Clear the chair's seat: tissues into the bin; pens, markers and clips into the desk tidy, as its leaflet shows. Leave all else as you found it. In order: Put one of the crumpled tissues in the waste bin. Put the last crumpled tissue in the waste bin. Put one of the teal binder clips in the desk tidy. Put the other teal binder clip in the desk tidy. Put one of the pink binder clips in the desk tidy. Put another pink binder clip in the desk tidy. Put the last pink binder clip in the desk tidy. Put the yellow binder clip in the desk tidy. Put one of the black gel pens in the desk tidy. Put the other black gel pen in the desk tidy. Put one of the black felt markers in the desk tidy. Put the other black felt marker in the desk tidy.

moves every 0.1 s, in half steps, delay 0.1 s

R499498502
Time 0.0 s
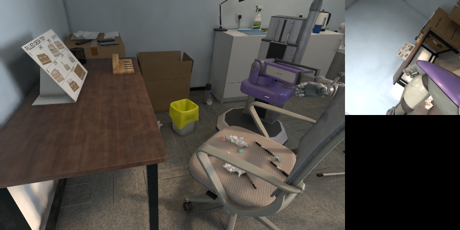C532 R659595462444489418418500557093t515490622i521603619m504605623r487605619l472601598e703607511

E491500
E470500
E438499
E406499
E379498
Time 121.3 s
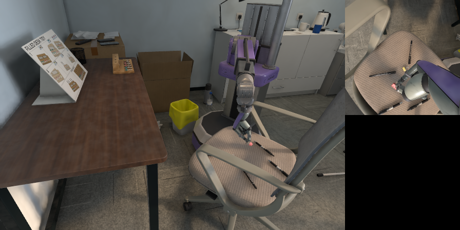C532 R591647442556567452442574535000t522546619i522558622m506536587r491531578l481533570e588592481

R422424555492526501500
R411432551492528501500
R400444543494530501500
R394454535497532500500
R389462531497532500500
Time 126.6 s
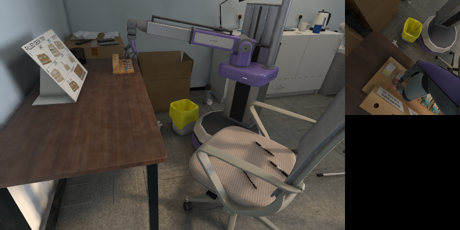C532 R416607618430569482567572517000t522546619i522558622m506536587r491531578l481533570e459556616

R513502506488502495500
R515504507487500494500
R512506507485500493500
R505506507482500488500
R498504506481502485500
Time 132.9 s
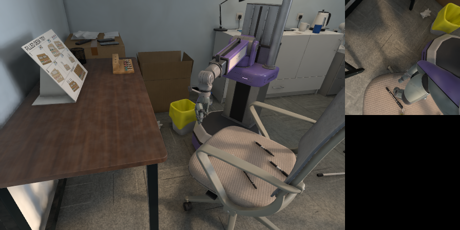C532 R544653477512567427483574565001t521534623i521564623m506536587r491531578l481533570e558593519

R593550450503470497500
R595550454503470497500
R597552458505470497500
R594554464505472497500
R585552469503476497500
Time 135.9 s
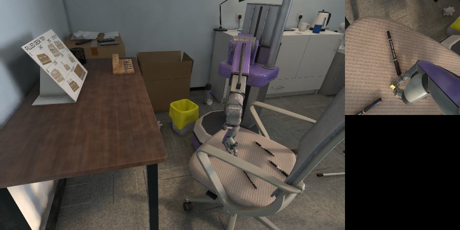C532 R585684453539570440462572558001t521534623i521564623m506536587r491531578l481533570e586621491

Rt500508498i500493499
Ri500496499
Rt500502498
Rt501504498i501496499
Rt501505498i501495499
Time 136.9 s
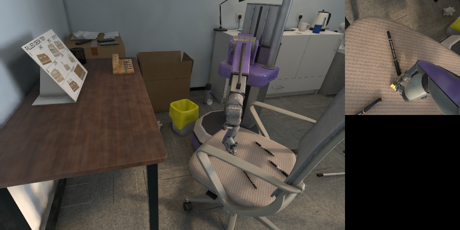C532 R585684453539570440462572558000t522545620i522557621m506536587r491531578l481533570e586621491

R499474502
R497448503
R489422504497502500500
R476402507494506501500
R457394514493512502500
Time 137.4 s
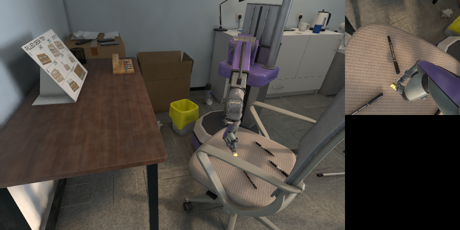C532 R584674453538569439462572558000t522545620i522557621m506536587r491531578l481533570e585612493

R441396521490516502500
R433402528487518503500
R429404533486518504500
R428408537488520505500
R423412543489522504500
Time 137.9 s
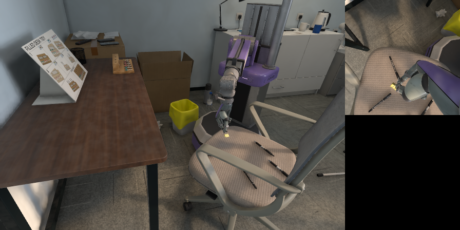C532 R568647459527564428468576556000t522545620i522557621m506536587r491531578l481533570e576591503

R413426543492524504500
R403436542493526502500
R397448540494528501500
R392456541496528502500
R389462544499528502500
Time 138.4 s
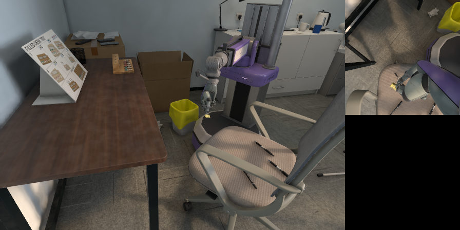C532 R544628470509559420480580557000t522545620i522557621m506536587r491531578l481533570e562576516

R392466546499528502500
R394466550499528502500
R395466556498528499500
R398466561498528499500
R403466565499528502500
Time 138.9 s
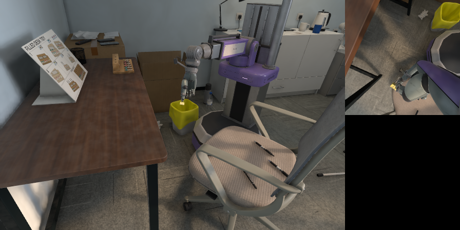C532 R517619481490559420493580559000t522545620i522557621m506536587r491531578l481533570e542569524

R406466570499528502500
R409464573499528502500
R411464577500528500500
R416464581500526500500
R420464585499526502500
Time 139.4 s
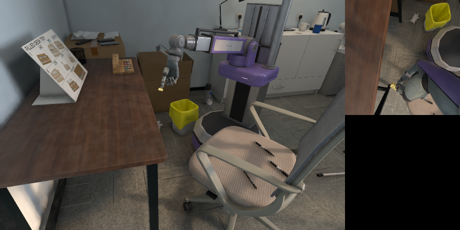C532 R488609502469558425510581558000t522545620i522557621m506536587r491531578l481533570e524561537

R423464587499526502500
R426462590500528500500
R432462592500526500500
R437464596499526502500
R440462598499526502500
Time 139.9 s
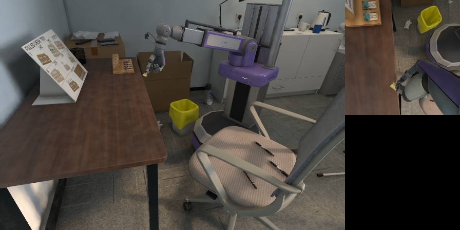C532 R466599526452557434524581553000t522545620i522557621m506536587r491531578l481533570e509553553

R443462601499526502500
R448462602499526502500
R453460604500526500500
R457462607500526500500
R460462609500526500500
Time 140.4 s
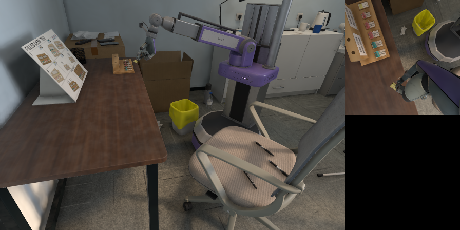C532 R451589554437556446536582544000t522545620i522557621m506536587r491531578l481533570e498544572

R462466609500526500500
R461474610500524500500
R457482609500524497500
R450494609499524494500
R442510605501524493500
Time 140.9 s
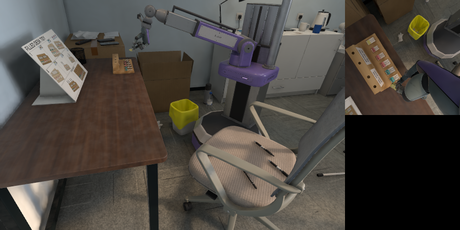C532 R440581582428557460545582535000t522545620i522557621m506536587r491531578l481533570e488537593

R440524598500522490500
R440534595500520487500
R441542597500520487500
R445546595500518487500
R455554587500516490500
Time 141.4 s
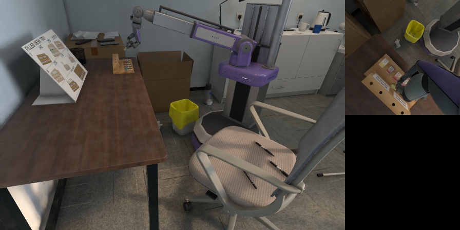C532 R423589613428565475560576523000t522545620i522557621m506536587r491531578l481533570e468541614

R463562573499514492500
R480562543
R496554515501504498500
R503530500
hold
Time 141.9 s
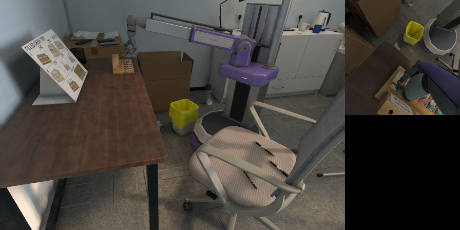C532 R414605629430569482567572516000t522545620i522557621m506536587r491531578l481533570e456553626

R501498498
hold
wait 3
R503498497
hold
hold
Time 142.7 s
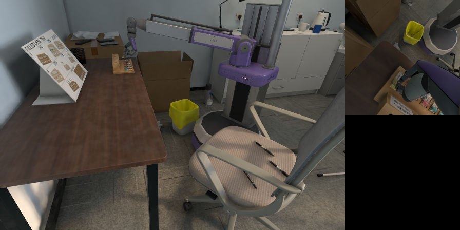C532 R415606629430569483567572516000t522545620i522557621m506536587r491531578l481533570e456555626

hold
R512504505487502494500
R520508511475504487500
R513508513473504483500
R501506508479502485500
R496504505488500490500
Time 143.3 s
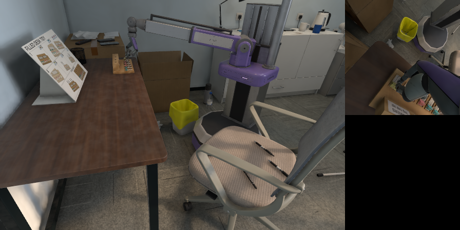C532 R417608630435572474573568505000t522545620i522557621m506536587r491531578l481533570e454556633

hold
R499500502502500501500
R499500502506498505500
R503502497513498513500
R508504494519498518500
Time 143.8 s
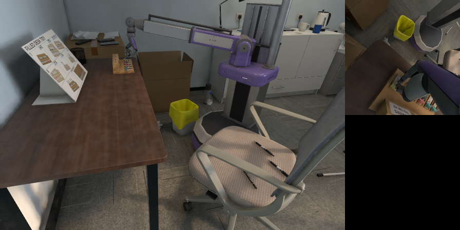C532 R416609631437573471575566503000t522545620i522557621m506536587r491531578l481533570e452556636

R511504493520500519500
R508504494520500516500
R505502494512500510500
hold
hold
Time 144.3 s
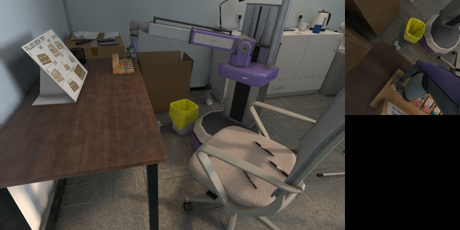C532 R417610630428567481565574515000t522545620i522557621m506536587r491531578l481533570e461559627

R502498501
hold
hold
R502500501
hold
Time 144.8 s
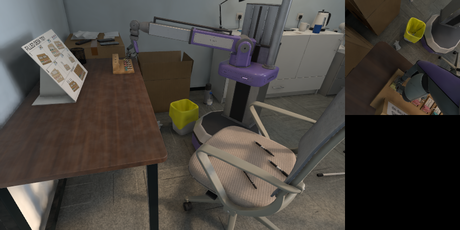C532 R417610630427566482565575515000t522545620i522557621m506536587r491531578l481533570e461559627

hold
hold
Rt502491502i499503501
Rt504491501
Rt505490501
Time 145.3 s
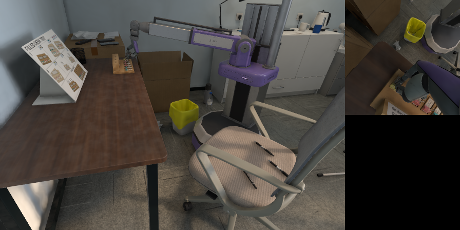C532 R417611630427566482565575515000t523541621i522558622m506536587r491531578l481533570e461559627

Rt500493501i500503500
Rt496497501i500503500
Rt495500501
Ri500503501
hold
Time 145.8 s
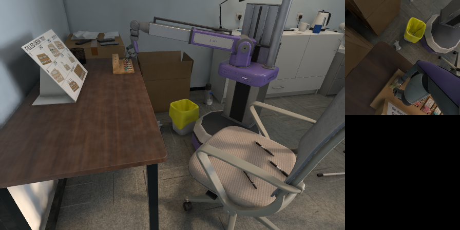C532 R417611630427566482565575515001t521534622i521563623m506536587r491531578l481533570e461559627

Ri500502500
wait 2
R522478505
R542462503500498500500
R554470472502484504500
R555484436503468505500
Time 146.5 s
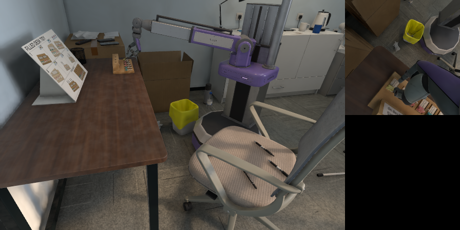C532 R423606630427566481564575516002t521534622i521564623m506536587r491531578l481533570e465556628

R551500413505458507500
R546510400505454509500
R547514399505452509500
R549514403505454509500
R546512416504458508500
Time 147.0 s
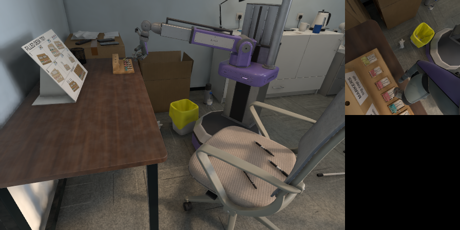C532 R435607607434563458548578540002t521534622i521564623m506536587r491531578l481533570e482558612

R539508434503466505500
R523504462502480504500
hold
hold
hold
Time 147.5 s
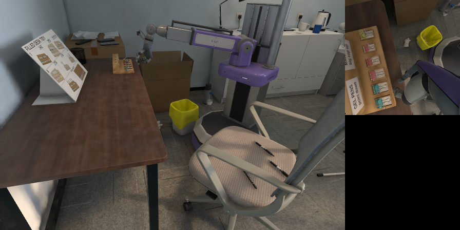C532 R444609592443561445532579553002t521534622i521564623m506536587r491531578l481533570e491561602

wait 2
Rt499496501i499506500
Rt497482503i498519500
Rt495468502i496529498
Rt495465499i495530495
Rt497475497i496520495
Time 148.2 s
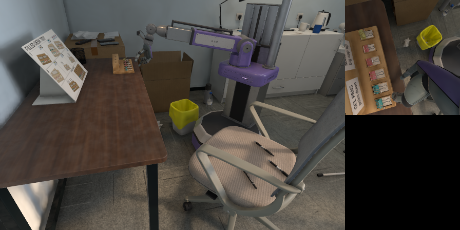C532 R444609592443561445533579553028t518517625i519583623m506536587r491531578l481533570e491560603

Rt498486497i498510497
hold
hold
R516504474502486501500t500501500i500499501
R530508447505472504500t500505500i500495502
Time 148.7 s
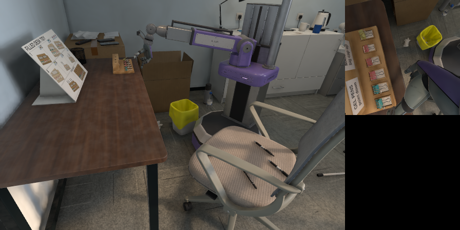C532 R444609592443561445533579553064t514491622i515603618m506536587r491531578l481533570e491560603

R542514423505460507500t500508500i500493502
R549520408506450508500t500510500i500491503
R551524400508444506500t501509498i500491501
R548524400506442505500t501510492i500491497
R547524402507442504500t500511488i499491491
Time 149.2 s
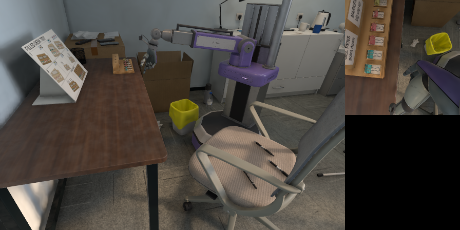C532 R455614570465562430505576565047t515502622i515593621m506536587r491531578l481533570e500565589

R546526403507440504500t500509488i500491486
R549528406506440502500t501509491i502491487
R552528408505440504500t501509494i502491493
R555526414505440504500t501510496i501490497
R560526414505440504500t501510498i501490499
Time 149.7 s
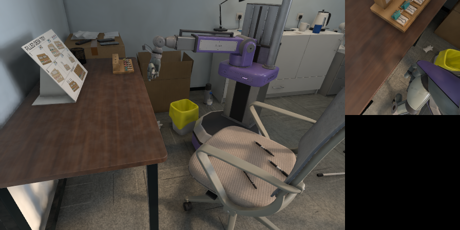C532 R470622544504566425466571561023t516519606i517577606m506536587r491531578l481533570e505571571

R562526419502442504500t501504499i501494500
R565526421502440504500t501502500i501495500
R565526427502440504500
R567526431501442506500t500502500
R572524435501442506500t500503500
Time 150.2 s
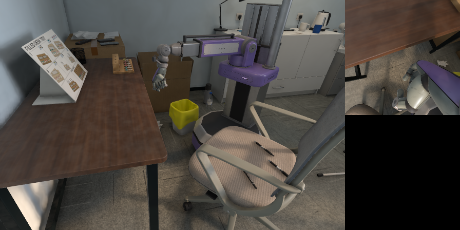C532 R488630522540570441434567535010t518527604i518567605m506536587r491531578l481533570e512577555

R574524439501440506500t500499499i500498499l501500500
R574524442499440504500t500502498i501496498m500499498r500500498l501499499
R573524446498442506500t500502500i499500500m499500500r500500499l501500500
R575526450498442506500t500502499i500498499m500500499
R578524453496442505500t500500501i500502501m500500501
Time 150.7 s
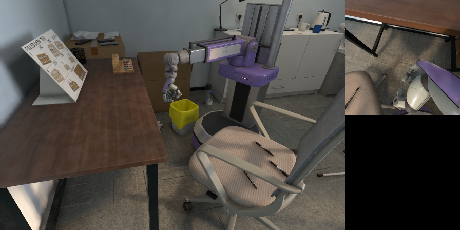C532 R509637506561573470422563494005t518530603i518564604m506536586r491531578l482532570e522583540

R577524457496442505500m500500501l500500501
R579524461496442505500
R579524464495442506500
R578522465493442505500i499500500
R577522470495442503500
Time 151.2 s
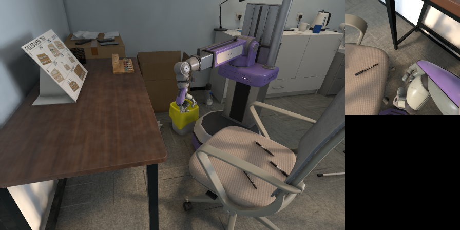C532 R531644495564577504435557451006t518530604i518565605m506536587r491531578l482532570e534589526

R577524473493442505500
R577524475492442504500
R575522478492442504500
R575522481490442502500
R576522482490442502500
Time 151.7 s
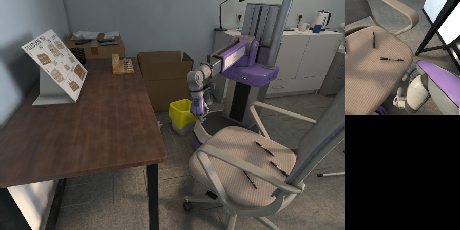C532 R551651488550580533469551420006t518530604i518565605m506536587r491531578l482532570e548594515

R575524487490442502500
R575524487489442501500
R574522488489442501500
R573522493490444500500
R572522494488444498500
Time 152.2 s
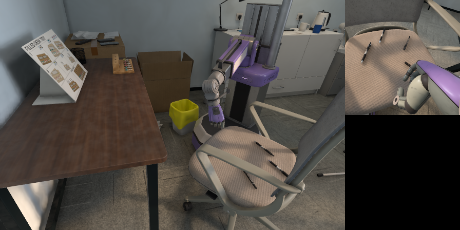C532 R570658485527585545512544411006t518530604i518565605m506536587r491531578l482532570e563600507

R573522496486442499500
R572522497486442499500
R571522499487444497500
R571520499487444497500
R571520499488442495500
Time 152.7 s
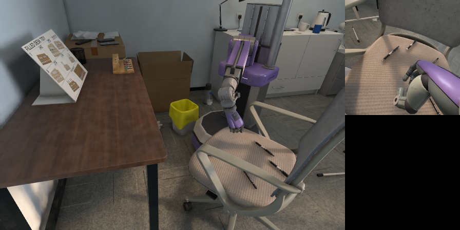C532 R591665483500590543562533429006t518530604i518565605m506536587r491531578l482532570e579605502

R566520495489442494500
R564518491492444491500
R562514484495444488500
R561512480497442487500
R559510476499444486500
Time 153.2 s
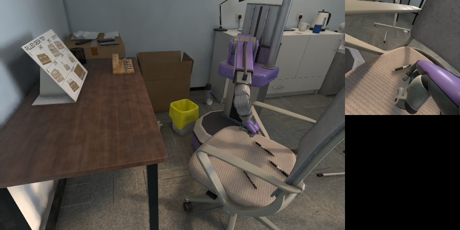C532 R609671480485594530592524470006t518530604i518565605m506536587r491531578l482532570e594611494

R559508476498444483500
R560508474500444482500
R563508474501446480500
R562510475501448480500
R556516479501452480500
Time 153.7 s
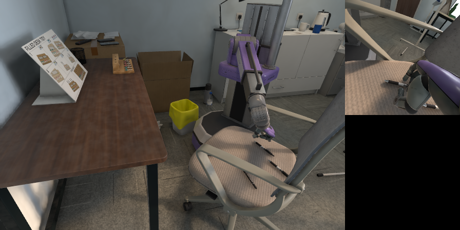C532 R626674473486597521597509523006t518530604i518565605m506536587r491531578l482532570e608616476

R536532488500470487500
R514544496499488494500
R503530500
R500508500
hold
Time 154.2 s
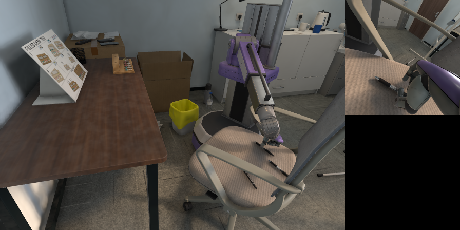C532 R634682469491598518589500546006t518530604i518565605m506536587r491531578l482532570e616625468

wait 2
R499498502
hold
R499498502
hold
R499498502
hold
R499500502
R499512502
R500524503
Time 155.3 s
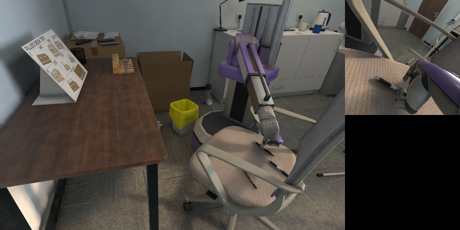C532 R634682470491598518589500545006t518530604i518565605m506536587r491531578l482532570e616625468

R500530503503500500500
R502532501
R500530500
R500524503
R500512503
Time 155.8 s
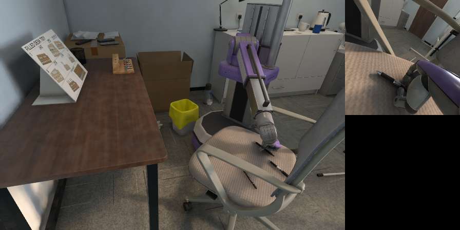C532 R634691470491598520589499545006t518530604i518565605m506536587r491531578l482532570e616633468

R500502500
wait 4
R499500502
hold
hold
hold
Rt500504500i501497500
Rt500505500i501495499
hold
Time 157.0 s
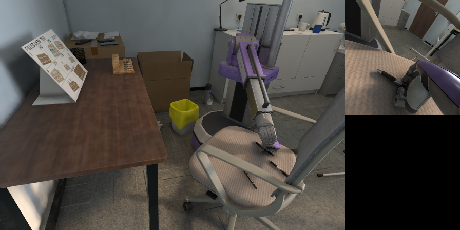C532 R634692470491598519589499546003t518532604i518564605m506536587r491531578l482532570e616634468

Ri501495499
R500500500t500502500i501495499
Ri500496499
Rt499500500i499500500
Rt500501499i500498499m500500498r500500499l501500499
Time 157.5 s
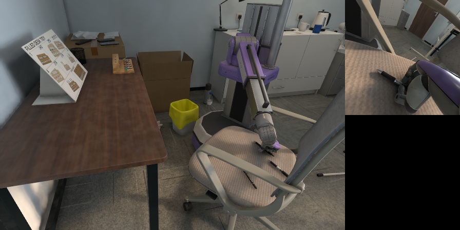C532 R634692470491598519589499545000t518535604i519558604m506536587r491531578l482532570e616634468

Rt500503498i501496498m500498496r500499496l502499496
Rm500498496
R500500503t500505498i501495497m500498496r500499496l502499496
Rm501498496r500499496l502500496
R500500500m501499496r500499496l501499496
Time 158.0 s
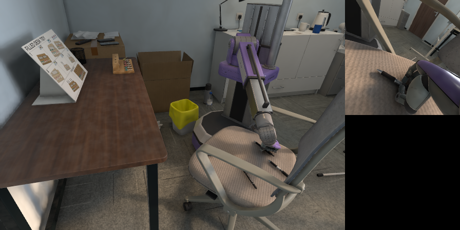C532 R634692470491598519589499545000t518536603i519557603m506534582r492530574l483531565e616634468

Rm500499496r500499496l501499496
Rm500499496r500499496l501500496
Rm500499496r500499496
Rm500499496r500499496
Rm500499496r500500496l500500498
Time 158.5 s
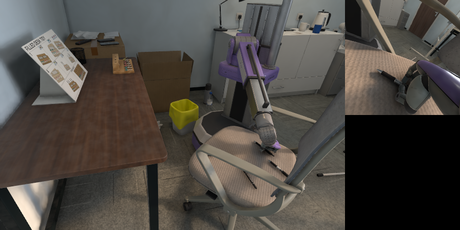C532 R634692470491598519589499545000t518537604i519557603m507532576r492529568l484530559e616634467

hold
R500488503t500506497i501493497m500500497r500500497l500501499
R500466503t500506496i501492496m500501498r500500497
R493444499497502503500t500507495m500501498
R479430494495506506500t500508495i502491495
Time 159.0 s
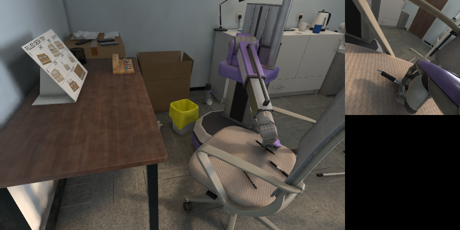C532 R634688470491598519589500545000t518537604i519556603m507532571r492529565l483531556e616632468

R462436490493514512500
R443458487489520517500
R435474485486522520500
R430478484485524521500
R429480486485524521500
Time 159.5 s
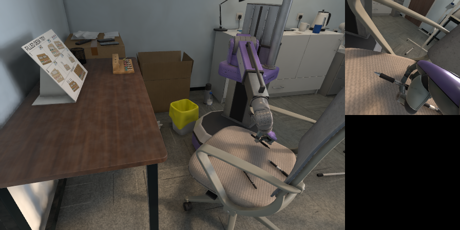C532 R620675466480597512594516530000t517537605i521556603m507532570r492529565l483531556e608616472

R428480487486524520500
R426478489485524521500
R424476492485524521500
R425476493484524520500
R424474495484524520500t502509494i500493496r500500498
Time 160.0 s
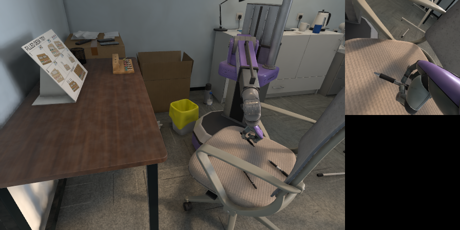C532 R599669463464593506593536504000t517537605i521556603m507532570r492529565l483531556e597608478

R423472496484524520500
R422470498484524520500
R419468501484524520500
R419466504482524522500
R421464505481524520500
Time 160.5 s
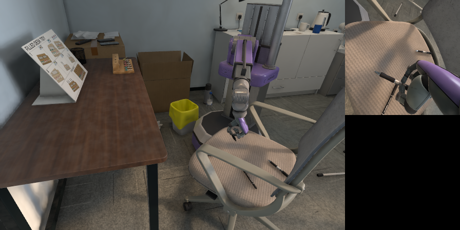C532 R580662462451587503585549480000t518537605i521556603m507532570r492528564l483531556e587600486

R422462506482524519500
R423460509482522519500
R420458512481522520500
R420454515481522520500
R424454518481522520500
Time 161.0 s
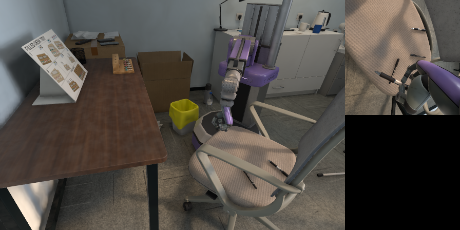C532 R556651464436576502566557451000t518537605i521556603m507532570r492528564l483531556e578593496

R423452522481522520500
R423450525481522520500
R424448526481522520500
R424446526478520521500
R425444529478520521500
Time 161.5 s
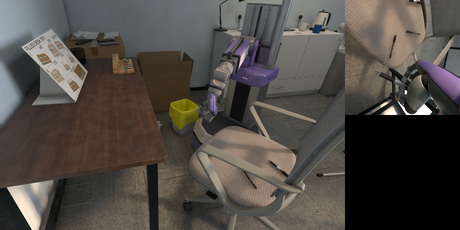C532 R534637470424565503544555429000t518537605i521556603m507532570r492528564l483531556e571586506

R425444532479520522500
R425444532479518522500
R425446532478518521500
R422446535478518521500
R422446535479518522500t502509493i500493497
